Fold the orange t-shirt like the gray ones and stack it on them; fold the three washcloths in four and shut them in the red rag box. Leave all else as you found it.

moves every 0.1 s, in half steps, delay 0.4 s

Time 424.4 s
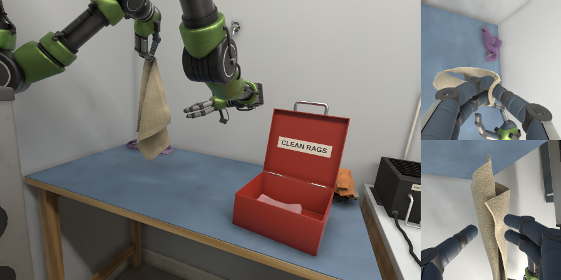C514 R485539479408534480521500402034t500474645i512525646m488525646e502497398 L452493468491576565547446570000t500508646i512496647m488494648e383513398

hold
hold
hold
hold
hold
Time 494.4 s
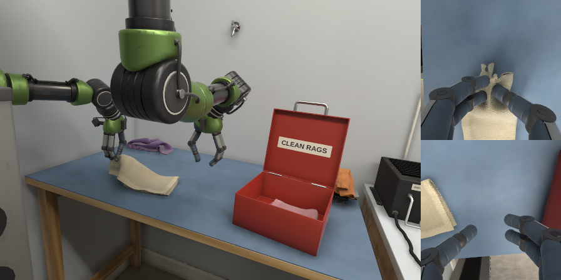C514 R503570438500600500592500460036t500473646i512526647m488526647e479513355 L423581464500600500530499596003t500510645i512491646m488489647e364511381

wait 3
L498510505
L495522513
L496530524
L497532535
L501530544
L501532548
L502532550
L500534547
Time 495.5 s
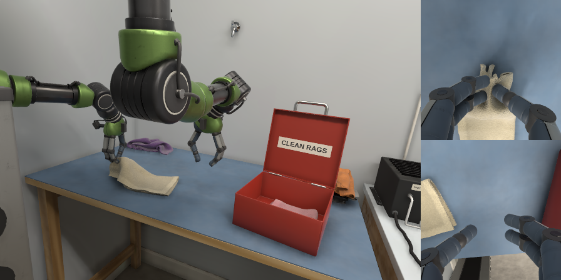C514 R503570438500600500592500460036t500473646i512526647m488526647e479513355 L423585467500600500530500596003t500510645i512491646m488489647e366511383

L500536542
L499536538
L499534530
L500528522
L499520512
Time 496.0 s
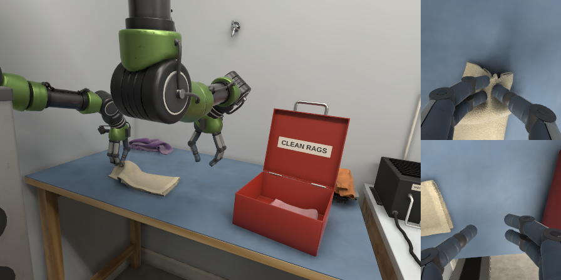C514 R503570438500600500592500460036t500473646i512526647m488526647e479513355 L423592477500600500530500596003t500510645i512491646m488489647e373513390

hold
hold
hold
hold
hold
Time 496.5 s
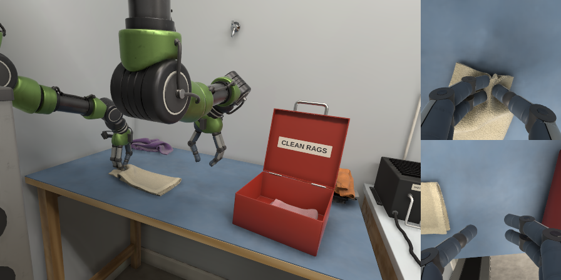C514 R503570438500600500592500460036t500473646i512526647m488526647e479513355 L423597482500600500530500596003t500510645i512491646m488489647e376513395

R491500504t500492500i500508500m500508500 Lt500479488i500517492m500516492
R479502508 L499502498t500495496i500502497m500503497
R469504513 Lt500514500i500485500m500487500
R460504515 Lt500521501i500480501m500482501
R455504517500502500500 L499500498t500523501i500479501m500480501
R450506520 Lt500519500i500483500m500483500
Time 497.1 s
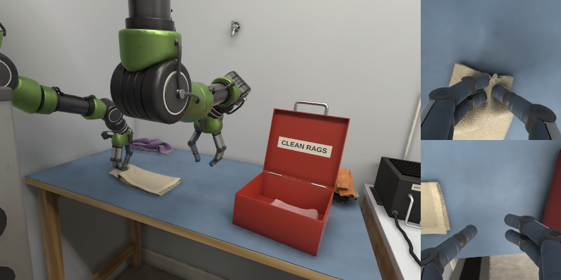C514 R503570438500600500592500460042t500470646i512529647m488529647e479513355 L423597482500600501530499596003t500510645i512491646m488489646e376513395

R446506522 Lt500513500i500487500m500488500
R442508523 Li500491500m500491500
R441508524501502502500 Lt500504500i500496500m500496500
R439508525 L499496498t500492499i500507499m500506499
R439506525 L497488499t500482497i500516498m500514498
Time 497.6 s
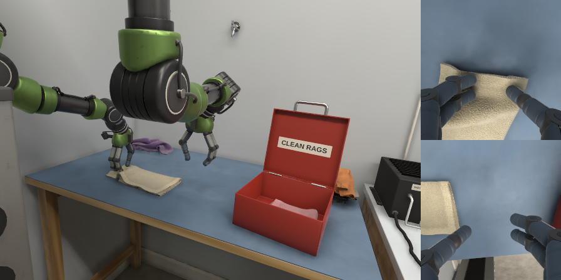C514 R495571442500600499591499459051t500465646i512534647m488534647e479513355 L423597482500600501530499596045t500532645i512469646m488470646e376513395

R439506525502502499500 L495478498t500474493i500522496m500521496
R441506524 L487460502503496496500t500480494
R444506523 L481442502506494490500t500491498i500510499m500510499
R450506520501502502500 L470428508509490487500t500500503i500503501m500503501
R453506518 L461422510511490486500t500505504i500499502m500499502
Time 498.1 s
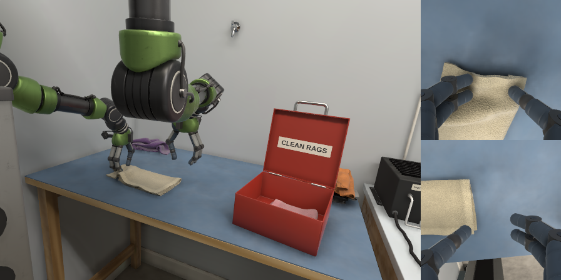C514 R483573447500600499591500458052t500465646i512534647m488534647e479513357 L423597482500600501530499596032t500524643i512474645m488475645e375513395

R459506516501502502500 L454424511511490486500t500504504m500499502
R464504513 L453432509511490486500t500504502i500498501
R476502510 L466454508i500498501m500499501
L479474503t500502501i500499501m500499501
L492490502504498498500t500502501i500499501
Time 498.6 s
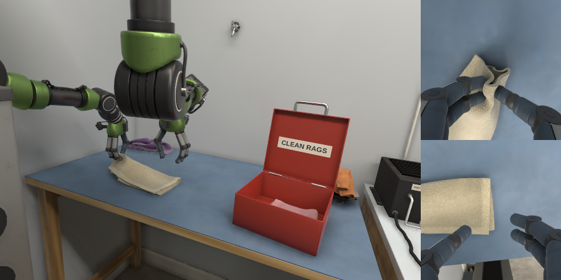C514 R472574452500600499590500457052t500465646i512534647m488534647e478513359 L418585484507600505524493597010t500513642i512486644m488486644e372512387

R499498498 L497496499i500499501m500499501
Lt500510501i500490501m500489501
L501498497500500500500t500514501i500486501m500486501
hold
Li500493500m500493500
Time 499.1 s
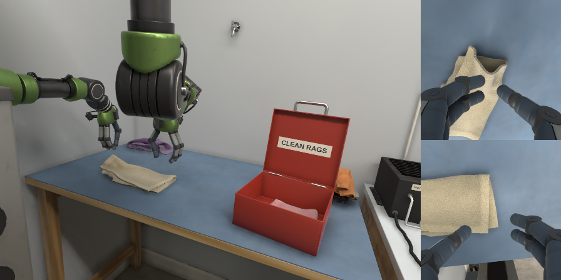C514 R468575454500600500590500457052t500465646i512534647m488534647e478513360 L413577485512599510520488597016t500517644i512484646m488484646e371512383

R501500497
hold
hold
hold
R501494497497506504500t500504500i500496500m500496500 L498500496t500496500i500505500m500505500
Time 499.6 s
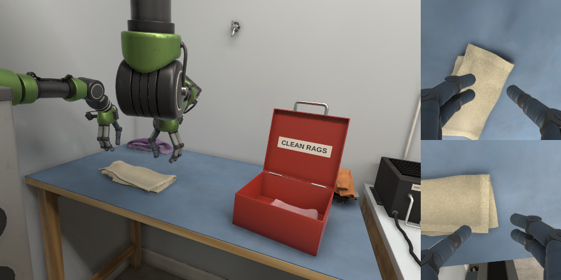C514 R468574454500600500590500457052t500465646i512534647m488534647e478513360 L413577485512599510520487597043t500531645i512470647m488470647e371512383

R504490498495510509500t500505500i500495500m500495500 L497502495503500501500t500495500
R505488497494514514500t500505500i500495500m500495500 L497502493t500495500i500505500m500506500
R507486497493516517500t500505500i500495500m500495500 L496502491504500503500t500499500i500501500m500501500
R509486496492518520500t500502500i500499500m500499500 L496502491504500503500t500494499i500505499m500505499
R510484497490520520500t500507498i500494499m500495499 L496504491504500505500t500498500i500502500m500502500
R510484497488522521500t500502500i500497500m500497500 L496504491504500505500t500495499i500504499m500504499
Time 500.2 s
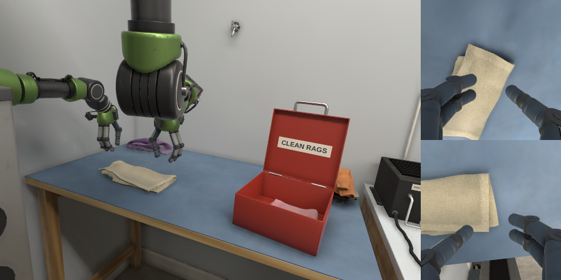C514 R469574453496600498588503453044t500469646i512530647m488530647e478513360 L413578485512599511520487597035t500527645i512474647m488475647e371512382

R510482497487522524500t500506499i500495499m500495499 L495504489504500505500t500501500i500500501m500499500
R512482497488524526500t500499500i500500501m500501500 L495504489504502505500m500499500
R513480496488524526500t500499500i500501500m500500501 L494504487506502504500
R515480495486526527500i500501500 L494506487
R515478495487526528500 L494506487506500504500i500500499
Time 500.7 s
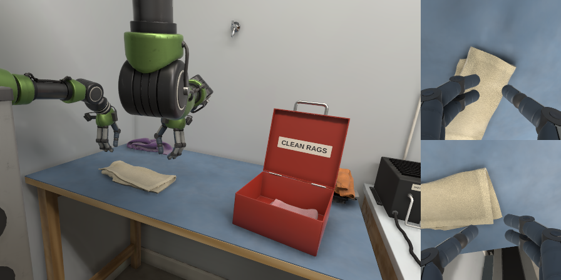C514 R470571453481598492580511441033t500475645i512525646m488525646e479512362 L412578483509599513521485597027t500523645i512478646m488478646e370511380

R517478494485528529500 L494506487506500504500
R517480494485528529500m500500499 L494506487506500504500
R517480494484528530500 L493506486506500504500
R519480493484528532500 L493506486507500505500
R519480493484530532500 L493506486
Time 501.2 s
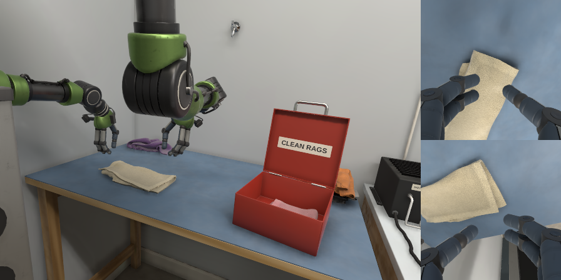C514 R473567452461591489565519426034t500474645i512525646m488525647e481512363 L411580481507598517522482596030t500524645i512477646m488477646e368511378

R522478494484530532500 L493506486505500506500
R522480494484530530500 L493506486507500505500
R522480494484530530500 L494506487507502505500
R522480494485530529500 L494508487506502504500
R523480493486530531500 L494508487506500504500
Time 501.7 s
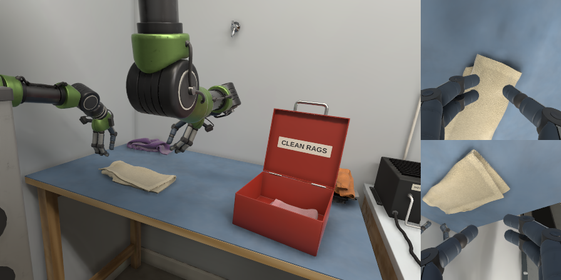C514 R476562451440579490544522413034t500474645i512525646m488525646e483512363 L410581479504598521522479595030t500524645i512477646m488477646e366510375

R523482493486528531500 L491508486506500504500
R526484494485528529500 L493506486506500504500
R524484495485526529500 L494506487504500505500
R524484495486526527500 L494506487504500505500
R523484493486524527500 L493506490504500505500
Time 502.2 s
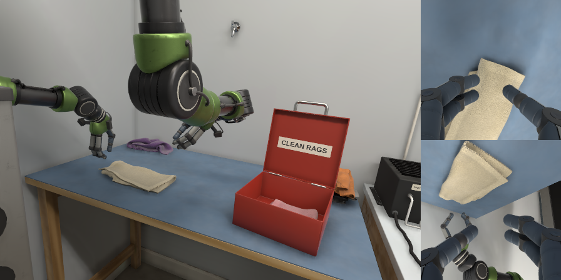C514 R480558451423563496520519404034t500474645i512525646m488525646e484512362 L408583477501597525524475594030t500524645i512477646m488477646e364509373

R523484493488524526500 L492504488504500505500
R522486494489524523500 L495504489504500505500
R522486496489522523500 L495504489506500504500
R520488495490520520500 L496504491
R520488495490518520500 L496504491504502503500
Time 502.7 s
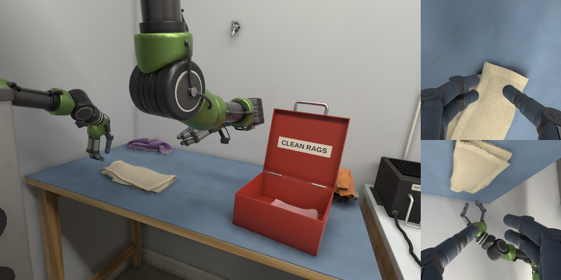C514 R485555450412547506500512401034t500474645i512525646m488525646e484512361 L407584475498596528524473593030t500524645i512477646m488477646e362508372

R518490496491518518500 L497502493504502503500
R516490497492516515500 L497502493
R510492497495510512500 L497502495503500501500
hold
R501498497499502503500
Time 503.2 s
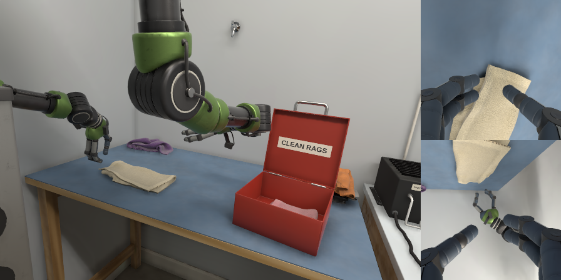C514 R489552450408535516484503401034t500474645i512525646m488525646e484512359 L406585473496595531526471592030t500524645i512477646m488477646e360508371

hold
hold
hold
hold
L498498496
R496498497
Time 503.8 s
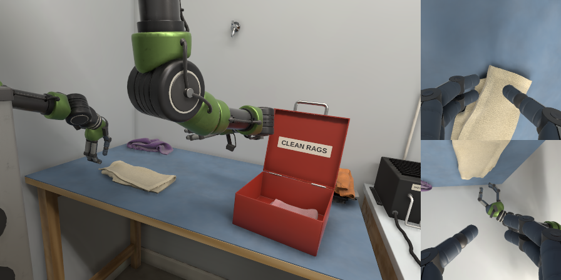C514 R491551450407531519480500402034t500474645i512525646m488525646e484512359 L406585473495595532526470592030t500524645i512477646m488477646e360508371

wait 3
L496504502
L495510504500502500500
L495516507497504499500
L495522509
L496524511497506499500
L495528513497506499500
L495530513497506499500
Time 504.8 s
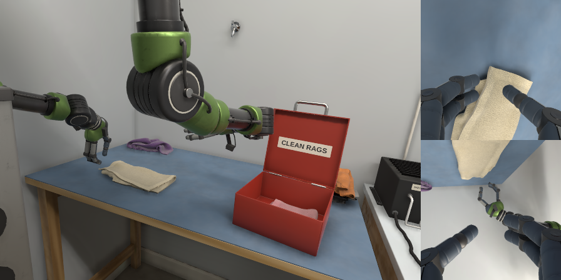C514 R491551450407531519480500402034t500474645i512525646m488525646e484512359 L405587473496595532526470592030t500524645i512477646m488477646e360508371

L494530514497506499500
L494528514499506498500
L495526512499506498500
L494524510
L495518509499504498500
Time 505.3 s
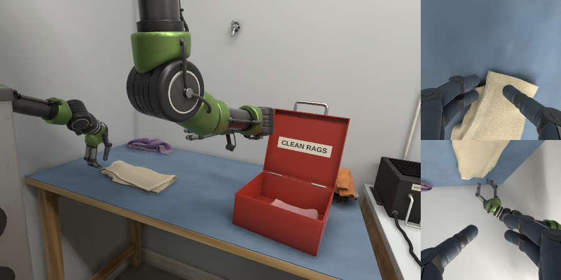C514 R491551450407531519480500402034t500474645i512525646m488525646e484512359 L405593476497595530530472591030t500524645i512477646m488477646e364509373

L496512506
hold
hold
hold
hold
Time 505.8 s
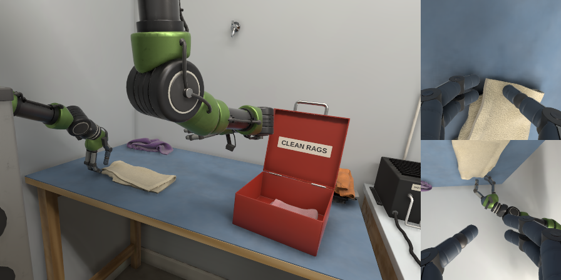C514 R491551449407531519480500402034t500474645i512525646m488525646e484512359 L404597478499596529533473591030t500524645i512477646m488477646e367510375

Lt500497500i500503500m500504500
Li500504500
L501500497t500496500m500504500
Lt500496500i500504500m500504500
Li500504500m500504500
Lt500496500i500504500m500504500
Li500504500m500505500
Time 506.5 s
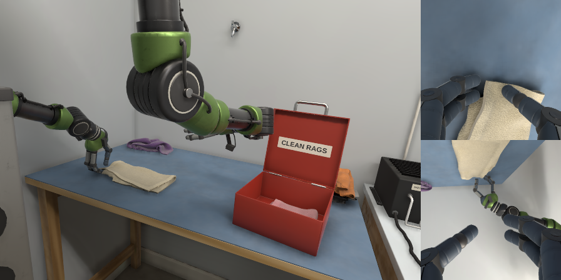C514 R491551449407531519480500402034t500474645i512525646m488525646e484512359 L404597478500596529533473590025t500522645i512480646m488480646e367510375

Lt500496500i500504500m500505500
Li500504500m500505500
Lt500496500i500504500m500505500
Li500504500m500505500
Lt500496500i500504500m500505500
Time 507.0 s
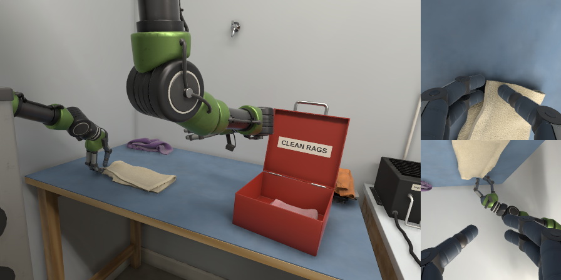C514 R491551449407531519480500402034t500474645i512525646m488525646e484512359 L404598478500596529533473590014t500517645i512485646m488486646e367510375

Li500504500m500505500
Lt500496500i500504500m500505500
Lt500496501i500504501m500505500
Li500505500m500506499
Lt500495500i500506500m500506499
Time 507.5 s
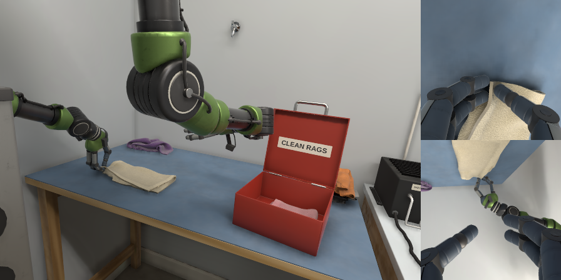C514 R491551449407531519480500402034t500474645i512525646m488525646e484512359 L404598478500596529533473590003t500512645i512490646m488492647e367510375

Lt500497499i500507499
Lt500488494i500509496m500511495
Lt500478488i500516491m500518490
Lt500471483i500521488m500523487
L500500500
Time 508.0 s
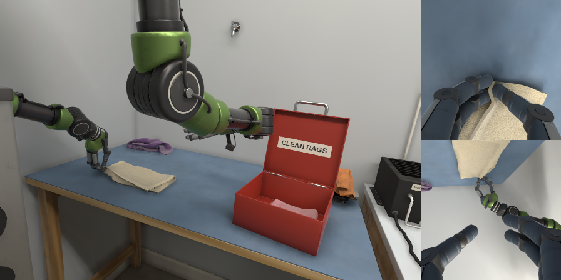C514 R491551449407531519480500402034t500474645i512525646m488525646e484512359 L404598478500596529533473590000t500510647i512494648m488494648e367510375

hold
Lt500474485
L501500497
L501500497
L501502497
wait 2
L500500500
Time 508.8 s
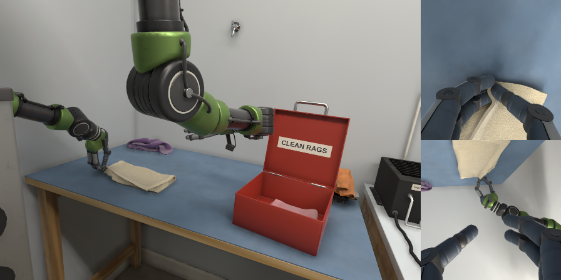C514 R491551449407531519480500402034t500474645i512525646m488525646e484512359 L404598478500596529533473590000t500508646i512496647m488497647e367510376

hold
hold
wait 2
L503486501
L504474503500498500500
L505462506
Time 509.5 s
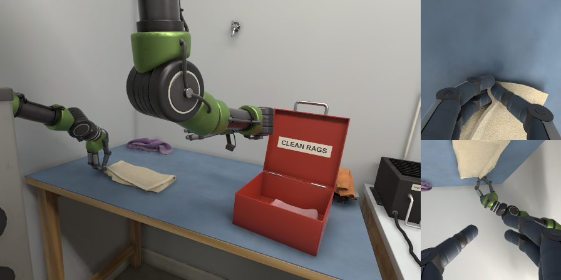C514 R491551449407531519480500402034t500474645i512525646m488525646e484512359 L405598478500596529533473590000t500508646i512496647m488497647e367510376

L508458507499496498500
L509454509499496498500
L512452510499496498500
L517452512499494498500
L520450515499494498500
L526448516499494498500
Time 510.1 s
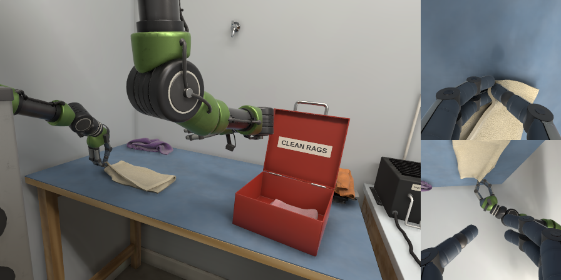C514 R491551449407531519480500402034t500474645i512525646m488525646e484512359 L406592480499596529531473591000t500508646i512496647m488497647e367510375

L528446517500494500500
L533444517500492500500
L537442517499492498500
L539440517499492498500
L538438515499492498500
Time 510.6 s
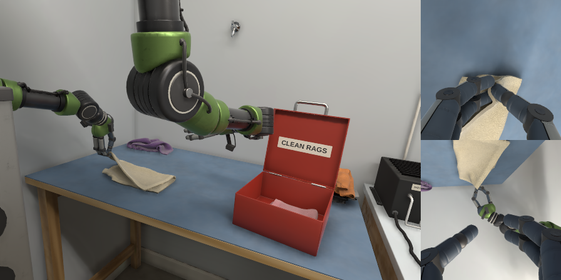C514 R491551449407531519480500402034t500474645i512525646m488525646e484512359 L409583483500596528527473592000t500508646i512496647m488497647e366510377

L540436514499492498500
L539434512498490496500
L538432510498490496500
L537430508499492498500
L538428506499492498500
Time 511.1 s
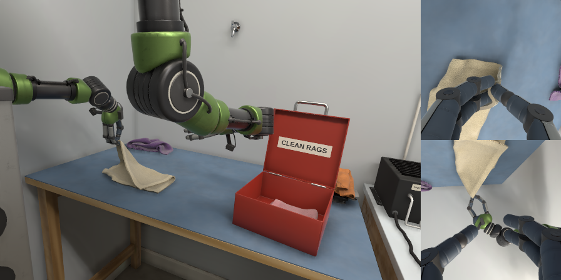C514 R491551450407531519480500402034t500474645i512525646m488525646e484512359 L417571486499596528522473594000t500508646i512496647m488497647e367511383

L539428508501492497500
L541426507501490497500
L540426505501490497500
L540424505501490497500
L541424502498490496500
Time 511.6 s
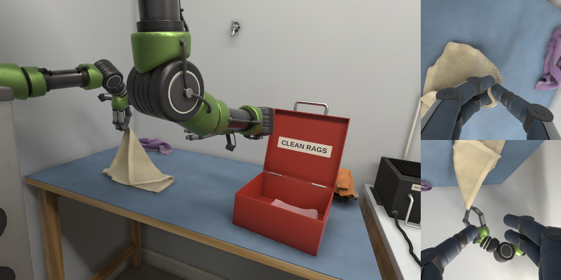C514 R491551449407531519480500402034t500474645i512525646m488525646e484512359 L425557488499596527516473595000t500508645i512496647m488497647e370512389

L538424501498490496500
L538424500499492498500
L536424496501492497500
L535426494501492497500
L533426491501490497500
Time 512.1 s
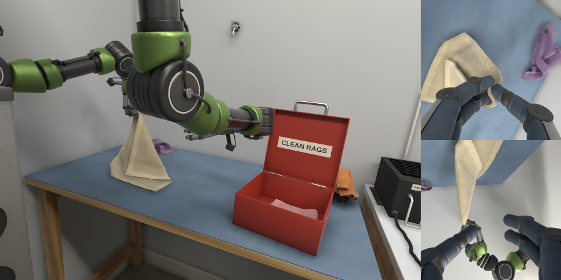C514 R491551449407531519480500402034t500474645i512525646m488525646e484512359 L433543490499596527509473596000t500508645i512496647m488497647e376513396

L531428490499490498500
L530430488499492498500
L527430487499492498500
L523432484501492497500
L523434482501492497500
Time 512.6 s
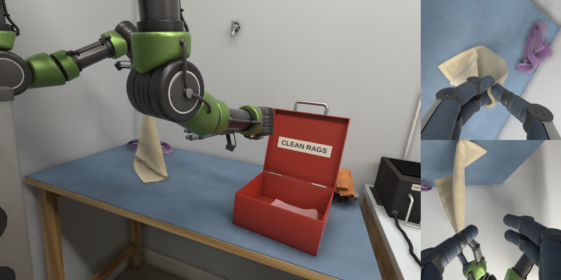C514 R491551449407531519480500402034t500474645i512525646m488525646e484512359 L441528489498596528502473596000t500508645i512496647m488497647e384512403

L520436481501492497500
L520438481499494498500
L517440481499494498500
L515442481499494498500
L515444480499494498500
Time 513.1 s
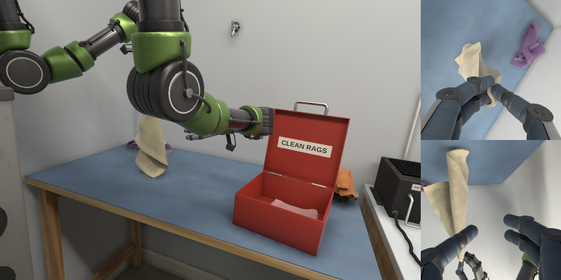C514 R491551449407531519480500402034t500474645i512525646m488525646e484512359 L446515487498596528497472596000t500508645i512496647m488497647e391511408

L513448480499494498500
L512452479499494498500
L508454480
L508456480501496497500
L506460481501496497500
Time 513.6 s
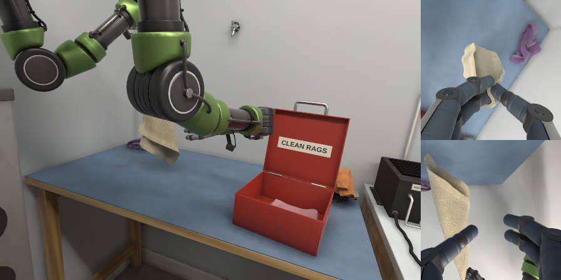C514 R491551449407531519480500402034t500474645i512525646m488525646e484512359 L450503483498596527492473596000t500508645i512496647m488497647e399509412

L505472487
hold
hold
hold
hold
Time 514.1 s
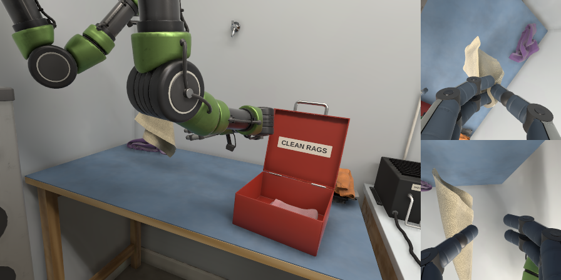C514 R491551449407531519480500402034t500474645i512525646m488525646e484512359 L452494479499596527489473595000t500508645i512496647m488497647e404507414

hold
hold
hold
hold
hold
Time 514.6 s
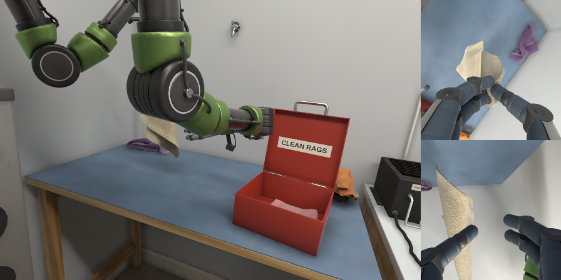C514 R491551449407531519480500402034t500474645i512525646m488525646e484512359 L452493479499596527488473595000t500508645i512496647m488497647e405507414

hold
hold
hold
hold
hold
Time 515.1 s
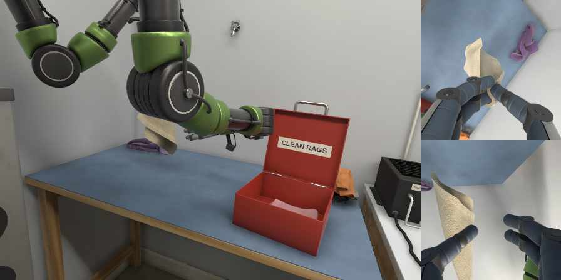C514 R491551449407531519480500402034t500474645i512525646m488525646e484512359 L452493479499596527488473595000t500508645i512496647m488497647e405507414

hold
hold
hold
hold
hold
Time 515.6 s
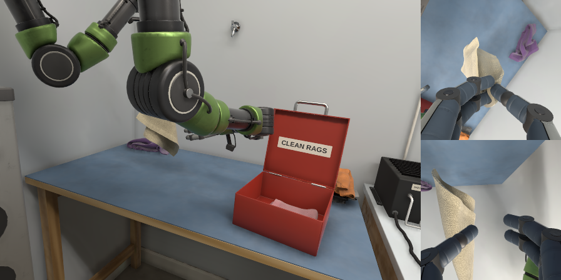C514 R491551449407531519480500402034t500474645i512525646m488525646e484512359 L452493479499596527488473595000t500508645i512496647m488497647e405507414

hold
hold
hold
hold
hold
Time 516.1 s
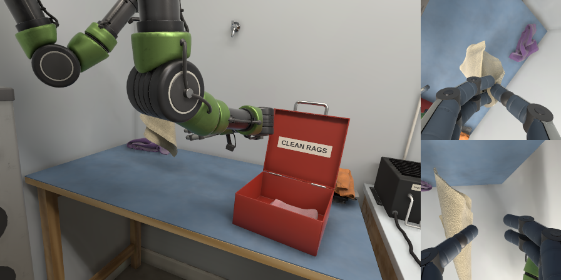C514 R491551449407531519480500402034t500474645i512525646m488525646e484512359 L452493479499596527488473595000t500508645i512496647m488497647e405507414

hold
hold
hold
hold
hold
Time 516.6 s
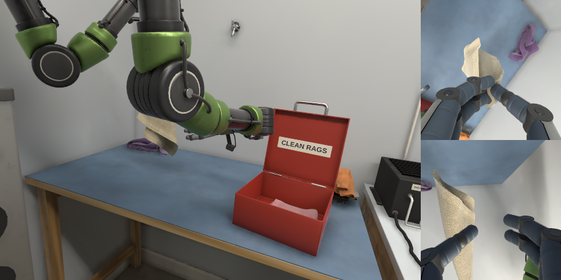C514 R491551449407531519480500402034t500474645i512525646m488525646e484512359 L452493479499596527488473595000t500508645i512496647m488497647e405507414

hold
hold
hold
hold
hold
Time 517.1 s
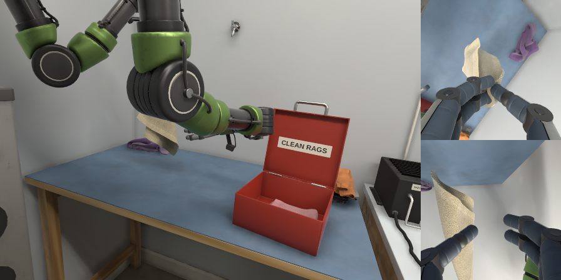C514 R491551449407531519480500402034t500474645i512525646m488525646e484512359 L452493479499596527488473595000t500508645i512496647m488497647e405507414

hold
hold
hold
hold
hold
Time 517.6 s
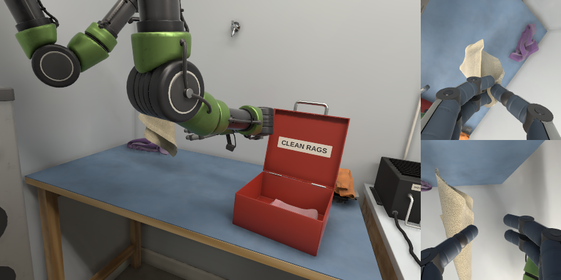C514 R491551449407531519480500402034t500474645i512525646m488525646e484512359 L452493479499596527488473595000t500508645i512496647m488497647e405507414

hold
hold
hold
hold
hold
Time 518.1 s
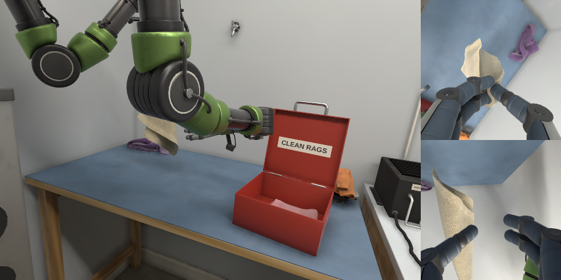C514 R491551449407531519480500402034t500474645i512525646m488525646e484512359 L452493479499596527488473595000t500508645i512496647m488497647e405507414

hold
hold
hold
hold
hold
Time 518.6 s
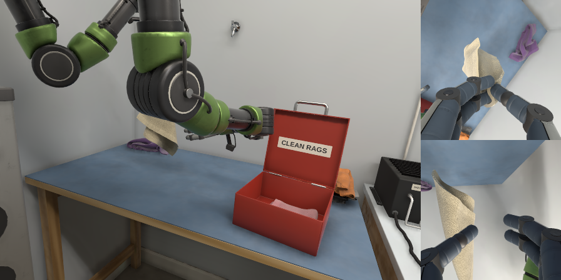C514 R491551449407531519480500402034t500474645i512525646m488525646e484512359 L452493479499596527488473595000t500508645i512496647m488497647e405507414

hold
hold
hold
hold
hold
